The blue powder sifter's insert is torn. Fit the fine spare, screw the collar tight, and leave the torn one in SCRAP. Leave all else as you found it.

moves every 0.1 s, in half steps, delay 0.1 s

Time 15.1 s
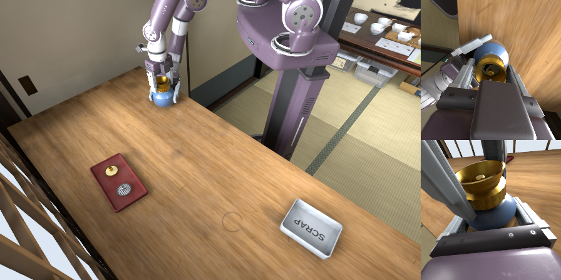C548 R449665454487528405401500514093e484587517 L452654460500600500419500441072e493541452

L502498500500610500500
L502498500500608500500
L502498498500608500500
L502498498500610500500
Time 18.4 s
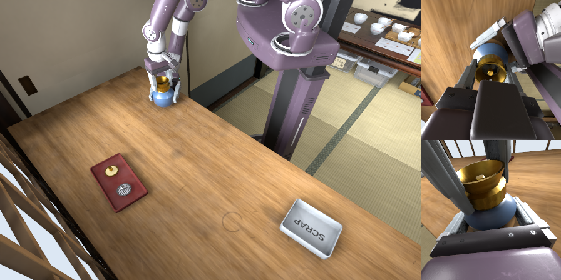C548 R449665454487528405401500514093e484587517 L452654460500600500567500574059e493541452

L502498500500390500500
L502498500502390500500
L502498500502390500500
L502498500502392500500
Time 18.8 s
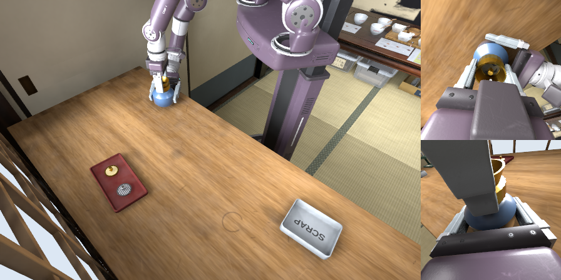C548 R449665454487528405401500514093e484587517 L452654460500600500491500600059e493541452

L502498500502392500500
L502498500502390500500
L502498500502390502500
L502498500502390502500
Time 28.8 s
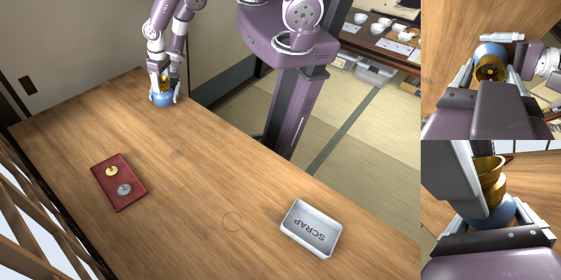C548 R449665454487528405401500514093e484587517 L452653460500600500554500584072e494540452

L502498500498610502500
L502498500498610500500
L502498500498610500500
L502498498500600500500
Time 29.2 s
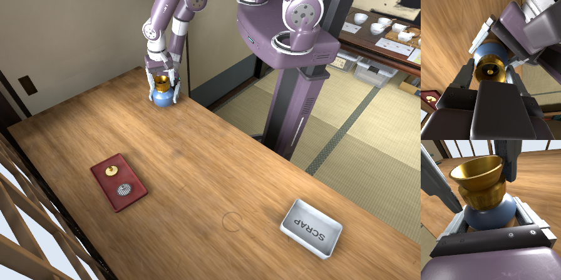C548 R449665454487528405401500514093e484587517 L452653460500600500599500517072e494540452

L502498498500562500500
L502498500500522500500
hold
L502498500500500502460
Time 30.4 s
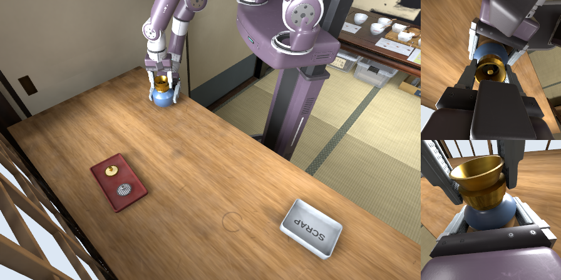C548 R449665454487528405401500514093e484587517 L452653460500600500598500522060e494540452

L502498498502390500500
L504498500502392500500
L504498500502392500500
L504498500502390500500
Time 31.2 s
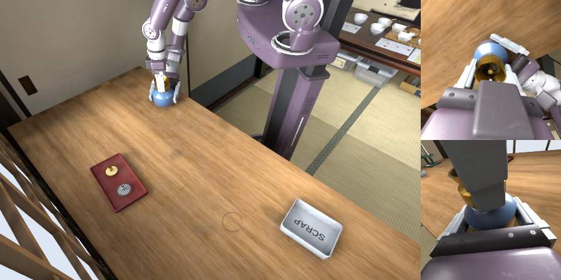C548 R449665454486528405401500514093e484587517 L452653460500600499471501596060e494540452

L504496500502392500500
L504496502502392500500
L502496502502390500500
L502494502502390502500
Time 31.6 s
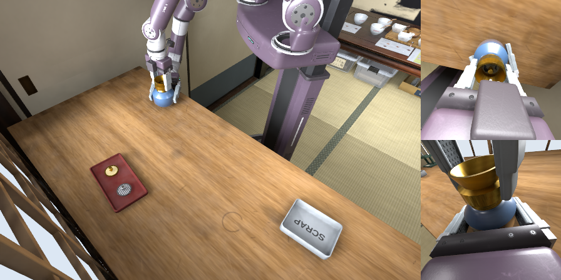C548 R449665454487528405401500514093e484587517 L452653460501600499410501544060e494540452

L502494502502390502500
L502494502502390502500
L502492502502390502500
L500492500502390502500
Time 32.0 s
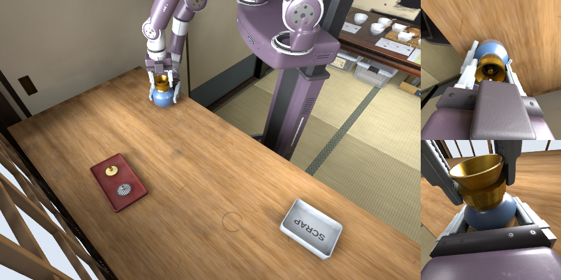C548 R449665454487528405401500514093e484587517 L452653460501600499407500464060e494540452

L500492500502392502500
L500492500502398500500
L502496500500436500500
L502498500500478500500
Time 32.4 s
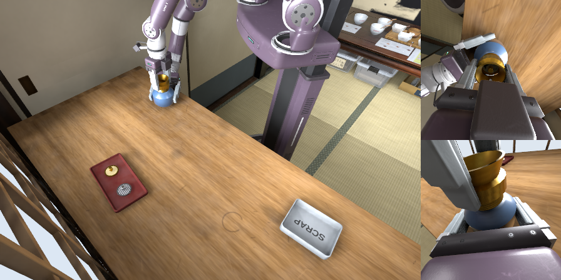C548 R449665454487528405401500514093e484587517 L452652460500600500457500410060e494539452

hold
hold
L502488500
L502478500
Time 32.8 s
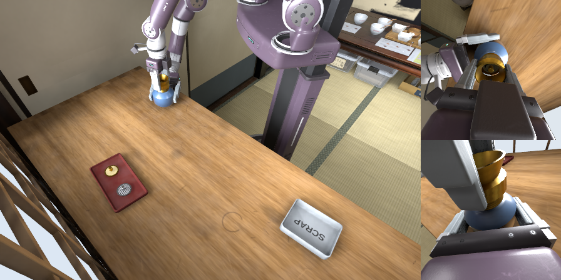C548 R449665454487528405401500514093e484587517 L452652460500600500460500408060e494539452

L502470498
L502464496
L499462488500506500500
L492464475500516500500
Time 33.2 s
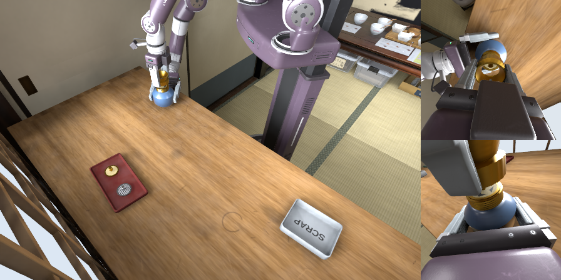C548 R449665454487528405401500514093e484587517 L451645460500600500459500409060e496534451

L481480446500536500500
L470498419498554500500
L465510404498562500500
L465518406500562502500
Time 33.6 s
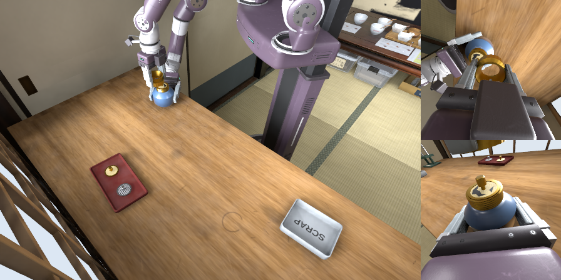C548 R449665454487528405401500514093e484587517 L446643447501600500434501425060e494536441

L471540421500554502500
L480564440498542502500
L489580465498524502500
L495584487
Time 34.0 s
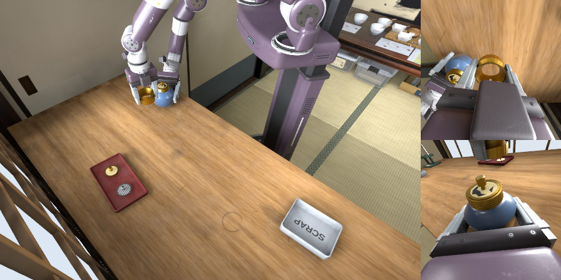C548 R449665454487528405401500514093e484587517 L440653431501600500411501454060e489548434

L500580498500502502500
L502568500
L502550502
L502532502
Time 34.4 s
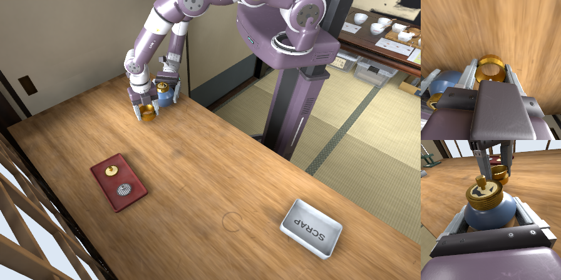C548 R449665454487528405401500514093e484587517 L440670430501600500410501456060e487562433

L502516502
hold
hold
hold
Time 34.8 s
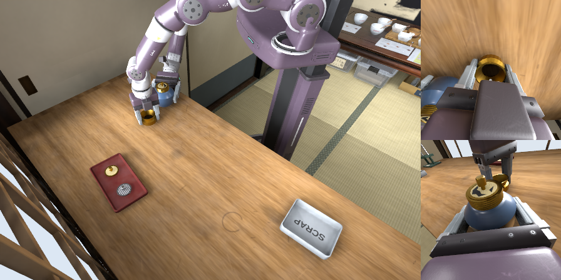C548 R449665454487528405401500514093e484587517 L440673431500600500411500455060e487564433

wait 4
L502500500500500500517
hold
hold
Le494494501
hold
hold
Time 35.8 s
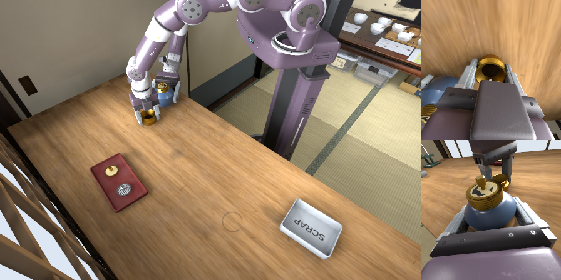C548 R449665454487528405401500514093e484587517 L440673431501600500411501455067e486563433

hold
hold
L502484500
L502458500
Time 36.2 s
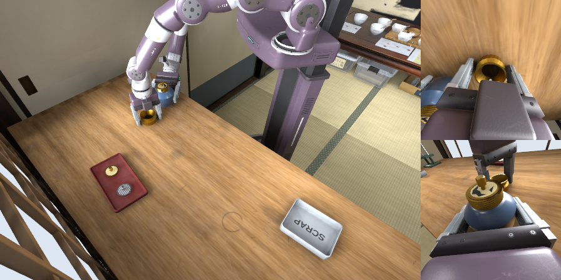C548 R449665454487528405401500514093e484587517 L440672431500600500411500455077e486562433

L502428500
L504404500
L507398515500512500490
L517406538500532500500
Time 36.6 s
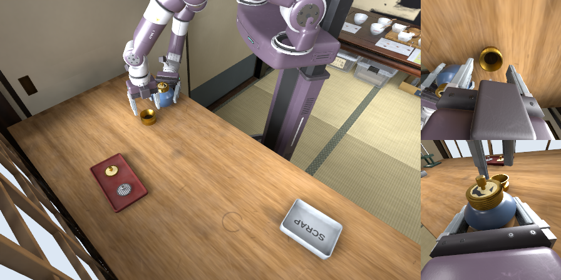C548 R449665454487528405401500514093e484587517 L440654432499600500409499458070e489546434

L527432559500548498485
L531464573498560498500
L533490579498566498488
L534498582500568498500
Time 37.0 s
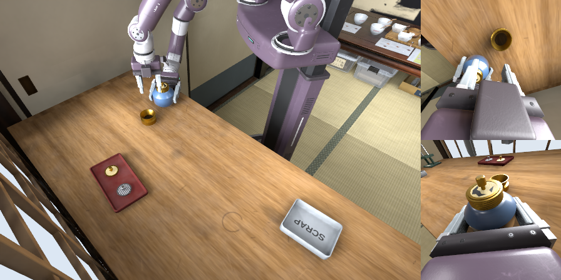C548 R449665454487528405401500514093e484587517 L446645446499600499400499499043e493536443

L531504575502564498491
L528512565500558498500
L520522544500544500500
L510528519502522500500
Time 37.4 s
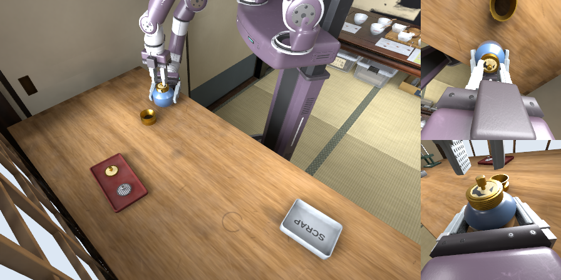C548 R449665454487528405401500514093e484587517 L451648460500600499408500539034e495536452

L504524504502508500500
hold
hold
hold
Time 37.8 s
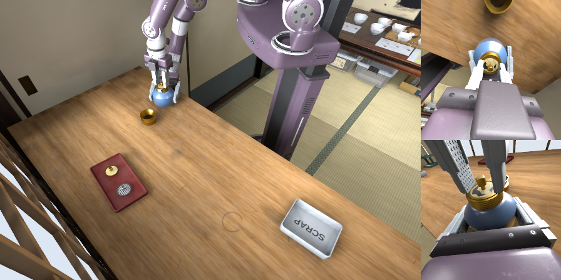C548 R449665454487528405401500514093e484587517 L451651460500600500410500543034e494539452

hold
L502498498500498500466
hold
L502500500500500500500
L502500500
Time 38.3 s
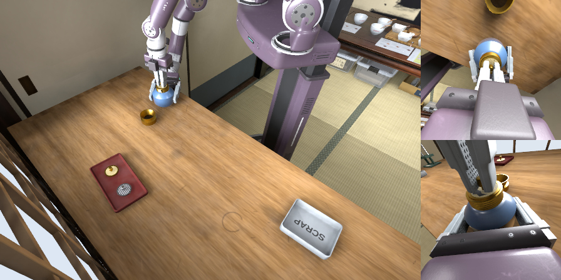C548 R449665454487528405401500514093e484587517 L452651460500600500409500542011e494539452

L502496500
L502488500
L503474494
L506460482
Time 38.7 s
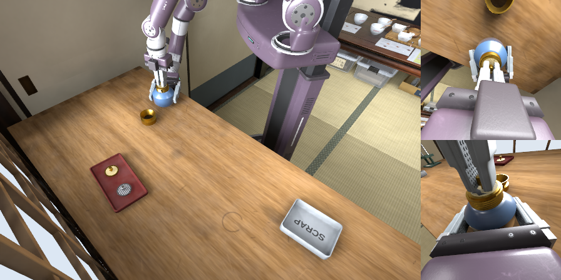C548 R449665454487528405401500514093e484587517 L452650460500600500409500542011e495537451

L511464453
L518484413
L525500386
L526506378498498500500
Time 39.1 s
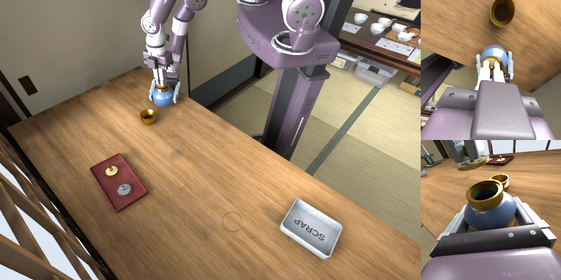C548 R449665454487528405401500514093e484587517 L454645447500600501409499542011e497531441

L526506378
L526506378
L526504376
L528506376498498500500
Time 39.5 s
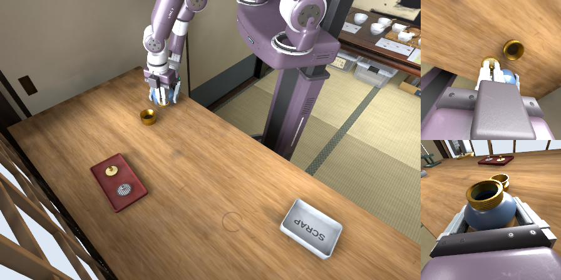C548 R449665454487528405401500514093e484587517 L459646421500600501409499541011e499531425

L530506378
L532506378
L538506379
L543506382498498498500
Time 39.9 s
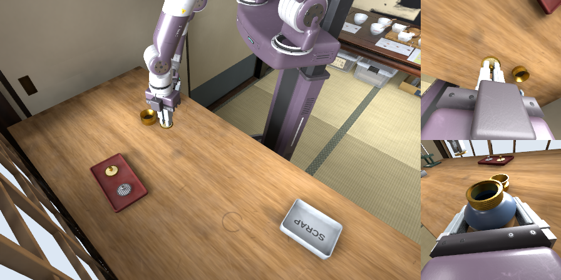C548 R449665454487528405401500514093e484587517 L465648395499600501409499541011e503533408

L551506384
L559506389496498500500
L566506394
L576506401
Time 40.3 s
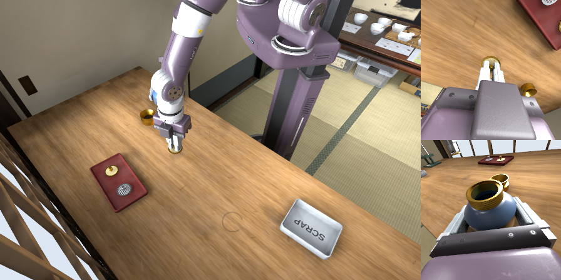C548 R449665454487528405401500514093e484587517 L476649371500600501408499539011e510535394

L585506408
L592506414498498498500
L598506423
L603506431
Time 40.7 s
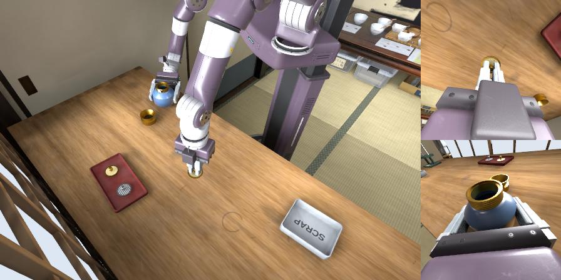C548 R449665454487528405401500514093e484587517 L494651351500600501408499539011e522537382

L610506438
L616506447498498498500
L617506455
L618504459
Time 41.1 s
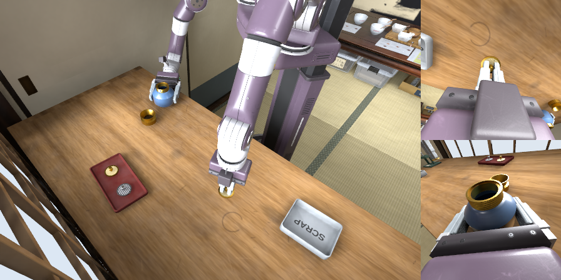C548 R449665454487528405401500514093e484587517 L518653339500600500407499538011e537538374

L620504461
L622506463500498498500
L622506463
L622506463
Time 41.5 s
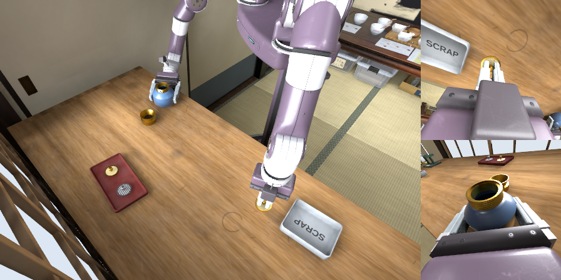C548 R449665454487528405401500514093e484587517 L543654330499600501407499537011e553540368

L620504465498498498500
L618504465
L599512471
L566526480
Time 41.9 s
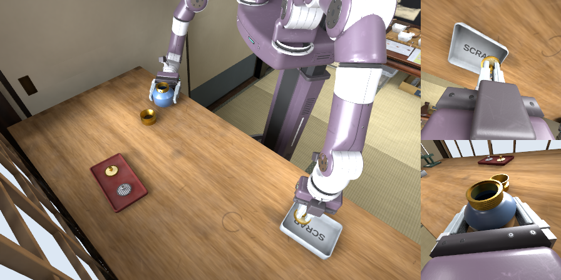C548 R449665454487528405401500514093e484587517 L568656322499600501407499536011e568544365

L533526491
L510512497
hold
hold
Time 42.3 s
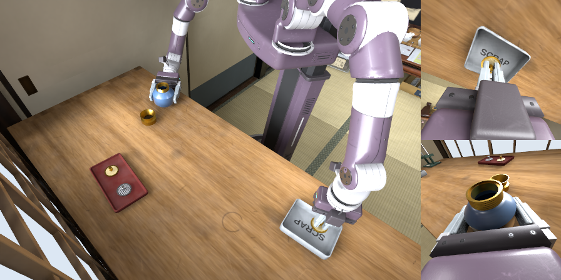C548 R450665454487528405401500514093e484587517 L574660320500600500407500536011e570548364

L502498502
hold
L498512504
L487534509
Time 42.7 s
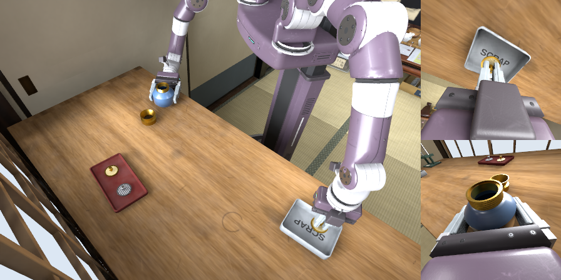C548 R450665454487528405401500514093e484587517 L573661320500600500407500536011e570549364

L483548510
L487544509
L495528506498500502528
L500512504
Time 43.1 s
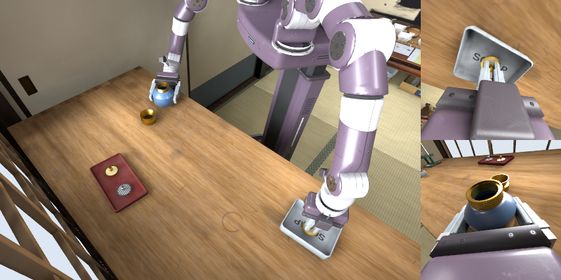C548 R449665454487528405401500514093e484587517 L571670322500600500407500536018e568556362

L502500504500500500500
hold
hold
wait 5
L500468502
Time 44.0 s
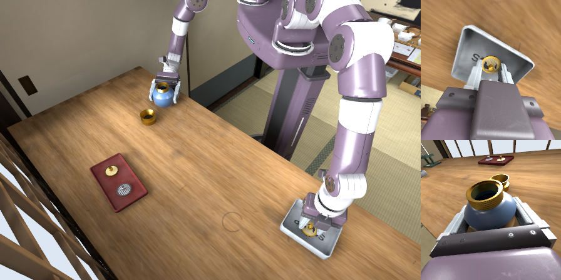C548 R449665454487528405401500514093e484587517 L571671322500600500407500536039e568556362

L493438505
L462432515499508506500
L425446523501518510500
L395468530501526514500
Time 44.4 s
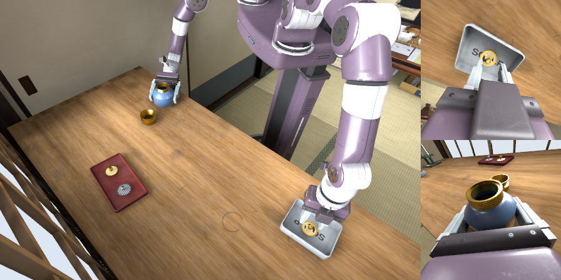C548 R449665454487528405401500514093e484587517 L565660324498600500408498540039e564545365

L378488537500530516500
L372496538498530518500
L372496538498530518500
L372494538496530520500
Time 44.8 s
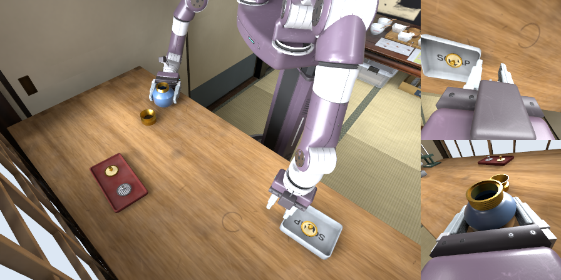C548 R449665454487528405401500514093e484587517 L539658331487599501419489558039e551542368

L370496538496530520500
L370494538494530520500
L370494540494530520500
L372494538492530519500
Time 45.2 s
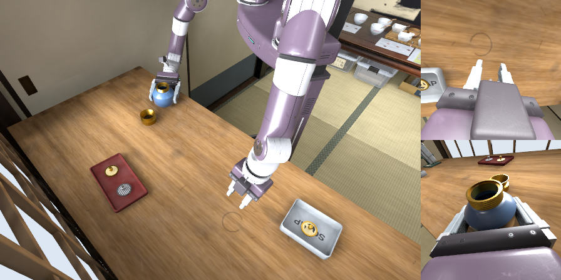C548 R449665454487528405401500514093e484587517 L512657339475597502436482575039e538542373

L370494538492530521500
L370494538492530521500
L372494540490528519500
L372492540488528519500
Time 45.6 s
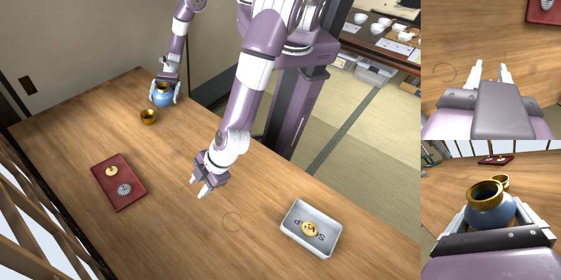C548 R449665454487528405401500514093e484587517 L484657346463593503456480588039e526547380

L370492538488528521500
L370492538488528521500
L372492538486528521500
L370492540486526521500e445538525
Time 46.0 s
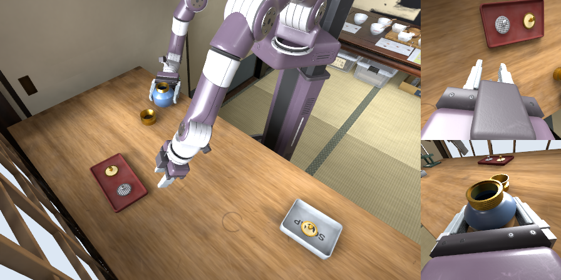C548 R449665454487528405401500514093e484587517 L457656354452588504477484596039e515554386

L370492540484526521500e443540525
L374492538484524521500
L382494535484524521500
L417508526486518517500
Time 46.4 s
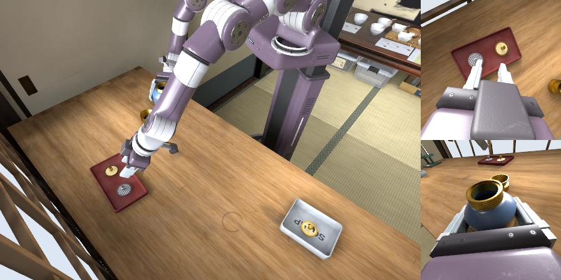C548 R449665454487528405401500514093e484587517 L429655362442581505498493600039e504564392

L460524514489512513500
L485520507493508509500
L494510503
L498504502498502504500
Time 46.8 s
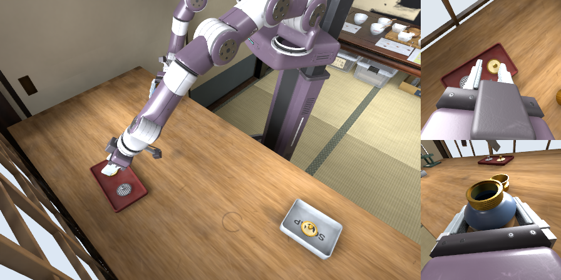C548 R449665454487528405401500514093e484587517 L421659364436577505507499600039e502572393

hold
hold
hold
L493504515500502500500
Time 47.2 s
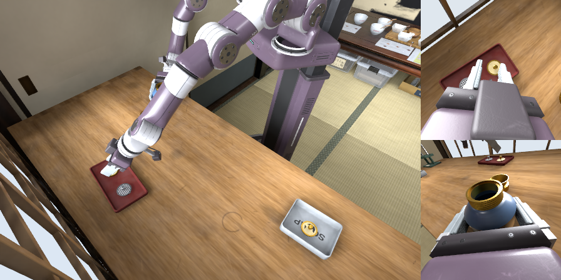C548 R449665454487528405401500514093e484587517 L421660364435576505507500600039e503573393

L483512527500504500500
L486520525
L493524515500502500500
L499524508
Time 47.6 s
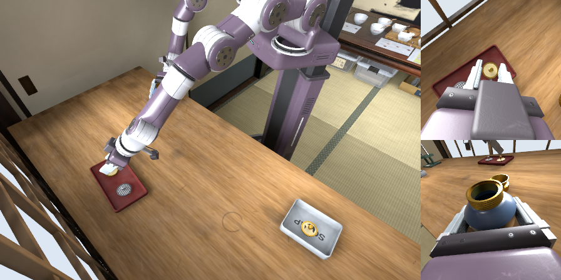C548 R449665454487528405401500514093e484587517 L418664368436577506509500600039e501578395

L502520502
L502512500
hold
hold
